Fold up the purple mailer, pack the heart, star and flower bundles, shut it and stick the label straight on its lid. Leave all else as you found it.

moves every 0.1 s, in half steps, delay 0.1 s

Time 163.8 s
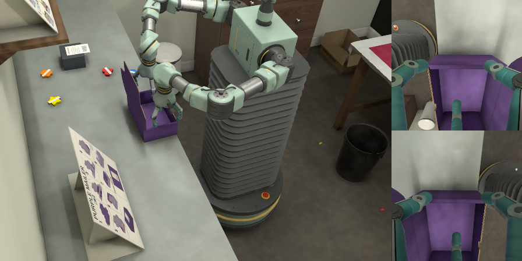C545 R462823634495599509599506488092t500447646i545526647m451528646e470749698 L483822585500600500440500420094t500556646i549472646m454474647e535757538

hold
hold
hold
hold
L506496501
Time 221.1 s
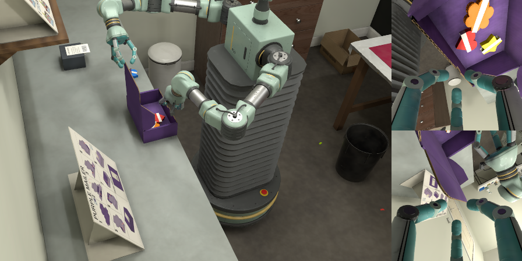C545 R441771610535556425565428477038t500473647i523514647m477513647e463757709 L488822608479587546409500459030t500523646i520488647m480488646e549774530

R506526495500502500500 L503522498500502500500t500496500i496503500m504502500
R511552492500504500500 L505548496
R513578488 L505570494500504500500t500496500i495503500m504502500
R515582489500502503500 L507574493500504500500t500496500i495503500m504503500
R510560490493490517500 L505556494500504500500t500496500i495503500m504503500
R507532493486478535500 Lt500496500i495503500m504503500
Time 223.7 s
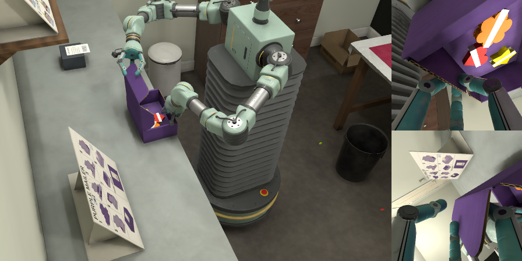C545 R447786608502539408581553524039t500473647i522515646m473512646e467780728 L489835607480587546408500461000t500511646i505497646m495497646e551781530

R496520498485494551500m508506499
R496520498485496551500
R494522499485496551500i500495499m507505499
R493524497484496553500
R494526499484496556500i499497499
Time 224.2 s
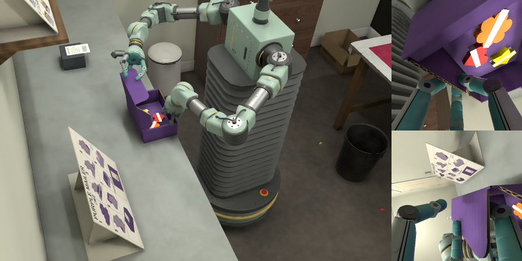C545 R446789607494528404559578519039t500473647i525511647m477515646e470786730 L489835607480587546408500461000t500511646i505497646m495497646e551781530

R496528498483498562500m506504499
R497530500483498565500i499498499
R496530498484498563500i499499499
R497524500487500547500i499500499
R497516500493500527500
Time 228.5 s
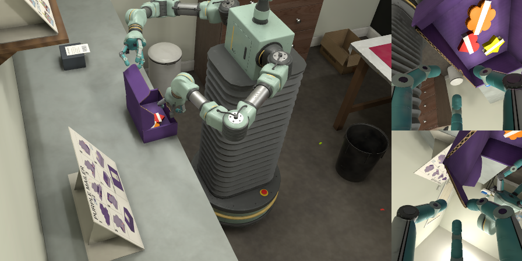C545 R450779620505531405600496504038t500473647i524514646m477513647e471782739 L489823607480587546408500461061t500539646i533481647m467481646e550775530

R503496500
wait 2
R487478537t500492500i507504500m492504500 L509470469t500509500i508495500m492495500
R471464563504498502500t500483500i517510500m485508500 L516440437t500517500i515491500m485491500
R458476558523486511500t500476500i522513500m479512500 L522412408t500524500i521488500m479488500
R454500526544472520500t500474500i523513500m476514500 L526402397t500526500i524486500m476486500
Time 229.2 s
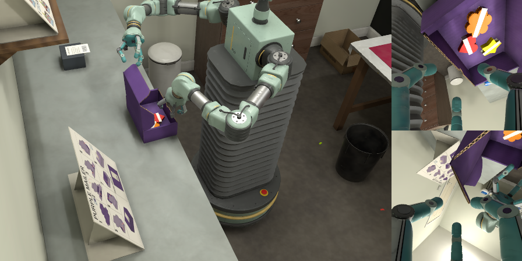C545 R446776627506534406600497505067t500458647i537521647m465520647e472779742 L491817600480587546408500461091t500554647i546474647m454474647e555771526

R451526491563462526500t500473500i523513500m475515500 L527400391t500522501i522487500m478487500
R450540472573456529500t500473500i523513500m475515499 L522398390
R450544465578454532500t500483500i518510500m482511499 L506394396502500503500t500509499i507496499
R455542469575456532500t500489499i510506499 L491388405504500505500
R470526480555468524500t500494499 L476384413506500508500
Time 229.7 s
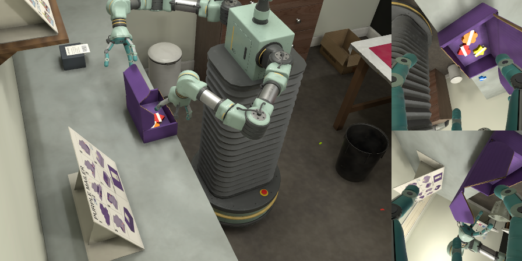C545 R437784624518568429595506530136t500425647i566538647m434538647e465765726 L493800582480586546408499461140t500577647i567461647m432461647e566762521

R484512492533482515500 L464386420506500508500t500501500
Rt500499500i502500500 L443410438506500508500t500499500
L418442458505500506500
Ri501500500 L391480480504500505500
L373508496502500506500
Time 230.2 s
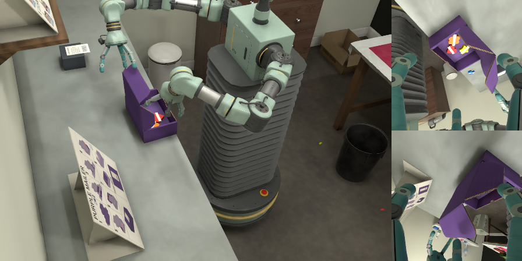C545 R434787623518582446591507542142t500421647i569539647m432540647e464754711 L481782568476583550408496461140t500578646i567461647m432461647e562753523

L364524503
L366530506501500504500
L401522507
hold
L478504504
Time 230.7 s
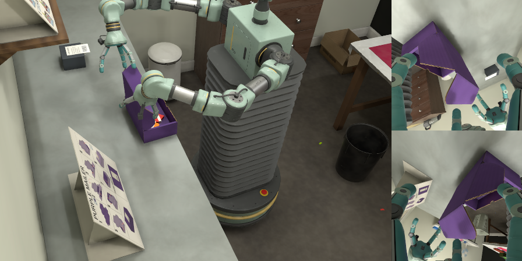C545 R434787623519582446591507542142t500421647i568539647m432540647e464754711 L459787568475582551408496462140t500578646i567461647m432461647e544753534

hold
hold
R503498500
hold
hold
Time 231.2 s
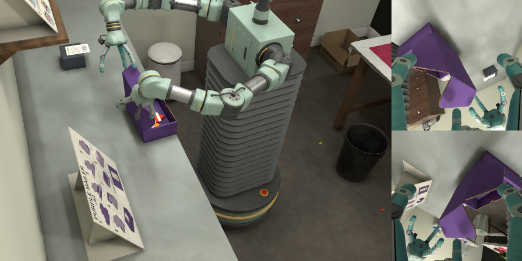C545 R434787623518582446591507542142t500421647i568539647m432540647e464754711 L458787568474582551408495461140t500578646i567461647m432461647e543753535

R501500502 L502498503
hold
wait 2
R499502491498490504500t500509500i493496500m507496500 L498512514501496502500t500491500i493504500m507504500
R494508482497482507500t500512500i490494500m510494500 L496526525501494502500t500488500i490506500m510506500
R500520476499480508500t500511500i490494500m509494500 L497534530500496503500t500489500i490506500m510506500
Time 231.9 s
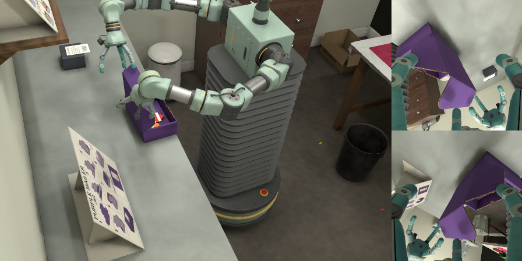C545 R434787622519582446590508543133t500426647i565538647m436538647e464754710 L457788569473582551408495460132t500573647i564463647m436463647e543754535

R508530477500484510500t500507500i490494500m509494500 L500532527495502504500t500493500i490506500m509506500
R521534482509482516500t500505500i490494500m509494500 L506524522487510502500t500495500i490506500m510506500
R529530489516480523500t500504500i490494500m510495500 L514516522478516501500t500496500i490506500m510506500
R532524494523478525500t500505500i490494500m509495500 L516514523472518498500t500495500i490506500m510505500
R530520498529482526500t500507500i490494500m510495500 L517512520468516496500t500493500i490506500m510505500
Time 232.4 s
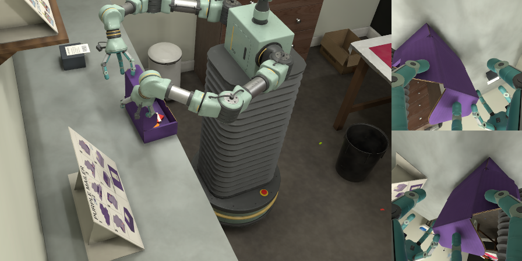C545 R436793618517587454581514557101t500438647i548528647m450528647e464754705 L458794574475586545407490466098t500561647i547473647m452473647e542756535

R524522500532490521500t500508500i490494500m510495500 L516514518467512492500t500492500i490506500m510506500
R520522500534498520500t500509500i490494500m511495500 L513516515466508487500t500491500i490506500m510506500
R514522502532506514500t500508500i490495500m511495500 L508518511467500485500t500491500i495503500m511505500
R512520503527512510500t500508500i495498500m507498501 L509520509471494484500t500491500i495502500m501498500
R510522507521520505500t500507500i496498500m500502501 L507522507479488485500t500489500i496502500m500497500
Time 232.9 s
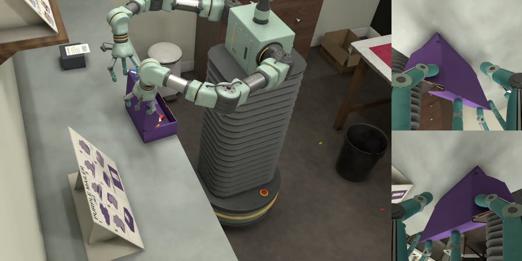C545 R440796619509595470578512561079t500449647i536520647m455523646e464749700 L461796576482594529404490472076t500549647i536479647m458478647e539750539

R513514508513524498500t500511500 L510514507487484489500t500498500i496502499m505501499
R516510508506526495500t500502499i494498499m507497499 L511508509495482494500t500498499i493504498m511506498
R519506509501526494500t500502499i492497498m511494499 L513504511500482497500m511508499
R519504509497524492500 L514504509505482496500
R517502507497522492500 L513502511506484498500
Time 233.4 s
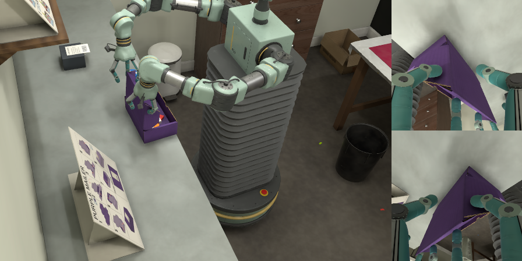C545 R442799620507597476586506550068t500457646i532514646m459525646e465748699 L462799577485596522407494464067t500543646i532484646m461476646e537749541

R517500503494518492500 L510500510507484500500
R516500501495516494500 L510500510507486500500
R514500499495514494500 L510500510507486500500
R516500498495512494500 L508500511510488500500
R515500497494512492500 L508500511510488500500i496497500
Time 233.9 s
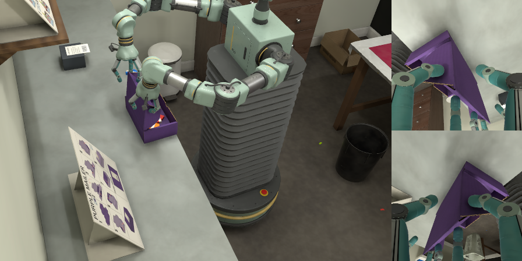C545 R444799621509596472592504540064t500457646i531511645m464524646e464751703 L464799579484595525411497455063t500543646i532487645m466478646e539751538

R515500497493510493500 L505500511511490502500
R514500495493510493500 L504500512511492502500m501503500
R512500496493508493500 L504500512510494503500m500503500
R511500495493506493500 L503500510508494501500
R509500496492504496500 L504500509
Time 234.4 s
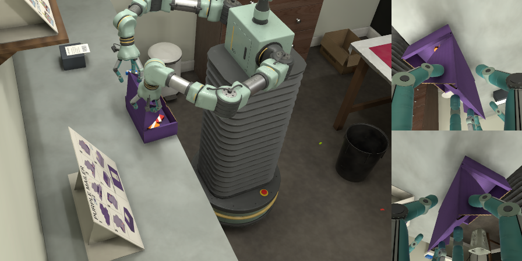C545 R446800620511594467594501535063t500457646i532512645m466523646e464753706 L464799581481593530413499450061t500543646i532487645m468478646e541753537

hold
R508498497496502498500
L501498504
hold
R505498496
hold
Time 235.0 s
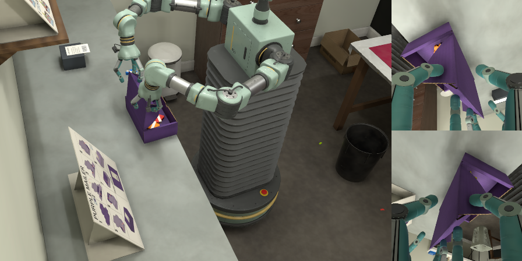C545 R446800620512593465594501534064t500457646i533512645m465522646e464754706 L465800581481593531414500450062t500543646i533486645m468478646e541754536

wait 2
R531508505495490504500 L523508515500512507500
R555520512494478509500 L546520529498524511500
R573534519494466512500 L561532537495536514500
R579542520497462517500m500498500 L567542541489538513500
R573548519501464522500t500502500i491502500m502498500 L563548539482536513500
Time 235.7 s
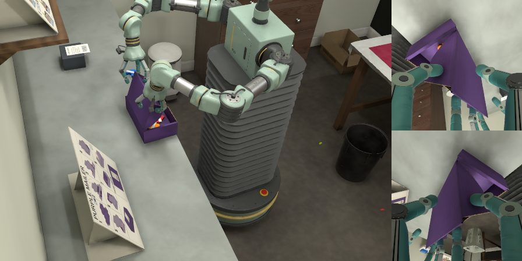C545 R454804623511593465589506546065t500457646i535513645m465521646e464757712 L472803585481593532408494462063t500543646i534485645m467480646e545756533

R567554518503470528500t500503500i489501499m503498500 L559554536476532515500t500499500i493500499m502502499
R559558516504478539500t500503499i488499498m504498499 L551558532468522521500t500498500i491501499m503502499
R555560514501488546500t500503499i487498497m504498499 L547560530463512527500t500497500i490502498m504503499
R547556510499496550500t500503499i486497497m505497498 L539556526462502533500t500491499i485505497m509506498
R537552507498504548500t500503500i486497497m505497499 L531552522463496534500t500490499i484506497m510506498e494504502
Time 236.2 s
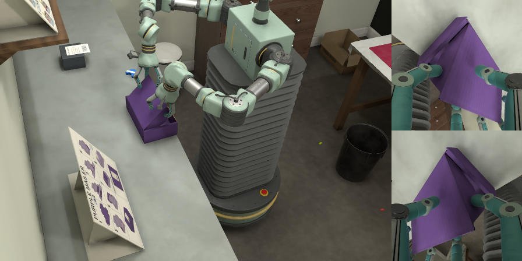C545 R463813626496595469579522557059t500461645i533514645m468519645e464758715 L480813589474595518405478478059t500541646i533484645m469482645e547758531

R531546505492504543500t500503500i485496497m505497499 L526546518471496536500t500491499i483506497m510507498e494508505
R527540503487502537500t500503499i484497496m505497499e499520498 L519540516480498534500t500503501i502495501m495498502e500518497
R522538504484496532500t500499501i501505502m496501502 L516538515487504534500i503494502m492497503
R518532501483492527500i502506502m494502502 L514532512492508530500t500506502i503493502m490496503
R514522502t500498502i504508503m494502503 L511524509t500502501i498495501m494498501
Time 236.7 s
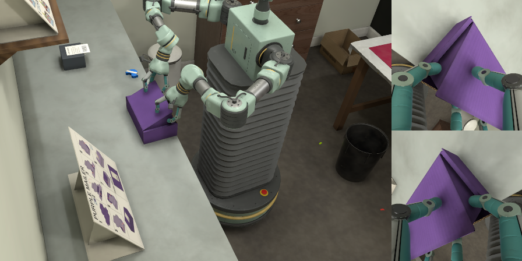C545 R468822627471589464570545555055t500463645i532514646m470518645e464761715 L484822591454589502413455482060t500537646i537483647m469481647e547760531

Ri500507501m496501502 Li496495500
L505504504i494496499
Rt500502500i494499499m504496499 Lt500497499i493501498m504503499
Rt500506499i489496498m510493497 Lt500493499i490505498m509506498
Lt500489497i486509496m514509496
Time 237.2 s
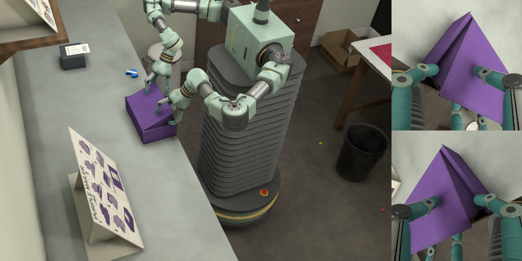C545 R469824628467585460566551555063t500462647i536519647m466521647e464764717 L485824592448585502415449486064t500538647i536480647m466479647e549763530

Ri491497498m508495498 Lt500489497m514509496
Ri495497498
R502500499508500497500t500503499i498499499m504497499 L500498503495500494500t500494499i493504499m506505499
R503500498526498491500t500501500i501500500m500499500 L501498504487500475500t500500501i499500500m499501500
R503500498541498485500t500499500i502501500m498501500 L499500506485500459500t500502500i501499500m497500500
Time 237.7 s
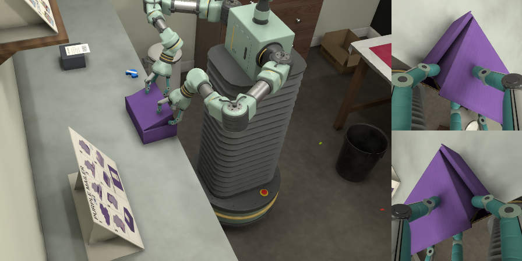C545 R469824628467586461566550555059t500462647i533517646m468521647e464764716 L485824592449586502415449486060t500537646i536481647m469479646e549763530

R503500498545498477500t500497500i502501500m497501500 L501500504489502451500t500503500i503498500m496499500
R503502498542498469500t500495500i502502500m496502500 L502502503497502448500t500505500i503498500m495498500
R503504500540500463500t500492500i506504500m493503500 L504504502503500446500t500509500i504497499m493497500
R504506502538500460500t500484500i512508500m485506500 L504504502506500446500t500518500i511492500m484494500
R506506501536500461500t500481500i512508500m487505500 L504506505506500446500t500519499i509493499m487494500
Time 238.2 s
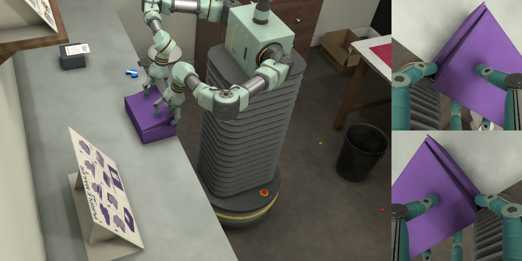C545 R469825628485598488572519566077t500453646i540522647m460525647e463757704 L486825592481598498403481488079t500547646i543477647m460475647e539756538

R506508501533500464500t500483500m491504500 L502506506505500452500t500517499i506495500m491496500
R503508498528500470500t500489499 L498506504505500459500t500510499m497499500
R500506497521500475500m499500500 L497504502505500469500
R500504497516500481500t500498500 L498502501504500478500t500501500
Rt500501500 L500500500503500483500t500498501
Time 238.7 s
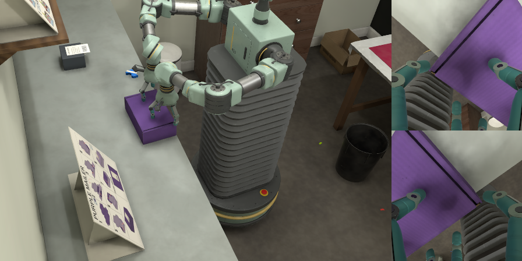C545 R470827628505600504574493567101t500437646i549527647m451528647e464756695 L486827593507600501401507488102t500564645i549472647m451472647e533755544

Rt500502501 L501500502t500496501
R503502500t500504501 Lt500495501
Rt500505501 Lt500493501
Rt500506501 Lt500492501
Rt500507501 Lt500491501
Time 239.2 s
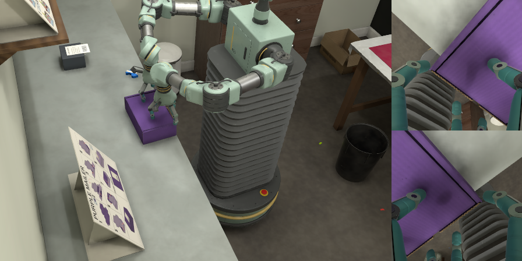C545 R470827628507600506574491567101t500437646i549527647m451528647e464756694 L486827593510599502401510488100t500562646i549472647m451472647e531755545

Rt500508500 Lt500492501
R498488511t500511500i494497500m506497500 L506488495t500490500i494504500m506504500
R487458529501500502500t500514500i490495500m510495500 L507456485500498500500t500487500i490506500m510506500
R467436556497504507500t500512500i490495500m510495500 L493434466500488503500i490506500m510506500
R442440584492508516500i490494500m510494500 L466430446497474510500t500493500i490506500m510506500
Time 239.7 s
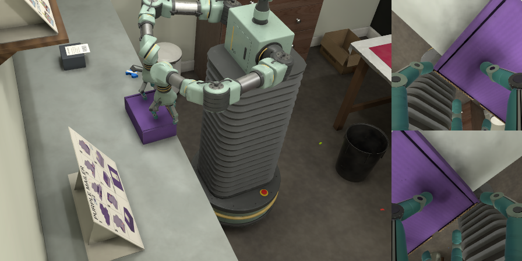C545 R469824630507600507574491567083t500450647i543524647m457525647e464755695 L486824591511599502401511488082t500549647i542476647m457476647e532754545

R424460607488512521500t500509500i490494500m510494500 L442446431495460514500t500489500i489506500m511506500
R412478621484514526500t500511500i489494500m511494500 L422460420495450516500t500489500i489506500m511506500
R406486625483514527500t500512500i489494499m511494499 L425470428495452516500t500488500i489506500m511506500
R404490627484516529500t500512500i494497500m510494500 L448480449t500491500i497502500m506503500
R404490627484516529500t500507500i495497500m505497500 L474488472497482507500t500492498i490506497m510506497
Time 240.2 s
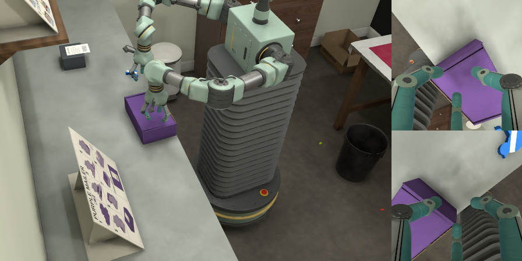C545 R453818649493600498579507561051t500465647i528516647m472517647e465750718 L475815579502600501407502463049t500534647i528484647m472484647e535749543

R406488625484516529500t500505500i496498500m503498500 Lt500497500i497501500m502501500
R407488627482514530500i497498499m503498499 Lt500494499i492504498m507504498
R406490625482514530500t500508498i490494496m511494496 Lt500485495i483510492m517510492
R404490627482516530500t500502499i497498499m503498499 L503498500t500498500i498501500m502501500
R404490627484516529500t500506498i492495497m508496497 Lt500503501i505497502m495497502
